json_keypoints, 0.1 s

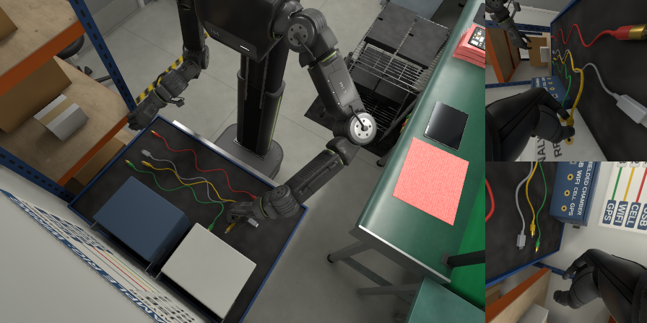R 472 -158 134, 35 -74 -57, 91 42 0, 13, tips 13 22 105, 13 57 106, 5 37 63, -8 34 56, -18 33 50. L 555 307 61, 72 -1 -69, 1 100 -1, 2, tips 9 -28 105, 13 -47 106, 6 -38 53, -8 -36 47, -18 -35 42. Base. Camera 718 435 958, -37 -23 -90, -57 82 3
{"right": {"points": [430.4, -69.1, 203.1, 457.2, -165.1, 134.2, 486.7, -151.3, 134.3], "thumb": [12.8, 21.6, 104.7], "index": [12.5, 56.9, 105.7], "middle": [5.2, 36.7, 62.6], "ring": [-8.4, 34.0, 55.6], "little": [-18.1, 32.8, 50.3]}, "left": {"points": [467.9, 308.4, 144.3, 554.7, 317.8, 61.2, 554.5, 296.0, 61.4], "thumb": [8.8, -28.2, 104.5], "index": [13.2, -47.5, 106.5], "middle": [5.6, -37.6, 52.7], "ring": [-8.3, -35.9, 46.9], "little": [-18.4, -35.2, 42.3]}, "base": [0.0, 0.0, 0.000]}

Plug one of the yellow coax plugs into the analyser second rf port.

{"right": {"points": [430.0, -69.1, 203.3, 456.6, -165.1, 134.4, 486.2, -151.3, 134.4], "thumb": [12.9, 21.7, 104.7], "index": [12.1, 57.3, 105.5], "middle": [5.8, 36.7, 62.7], "ring": [-8.4, 34.2, 55.5], "little": [-18.2, 32.3, 49.6]}, "left": {"points": [472.2, 311.5, 140.5, 561.6, 317.3, 60.0, 560.8, 297.3, 60.1], "thumb": [13.5, -39.7, 101.7], "index": [15.4, -34.0, 101.8], "middle": [5.6, -37.3, 53.2], "ring": [-8.3, -35.8, 47.1], "little": [-17.9, -34.3, 43.1]}, "base": [0.1, 0.1, 0.000]}
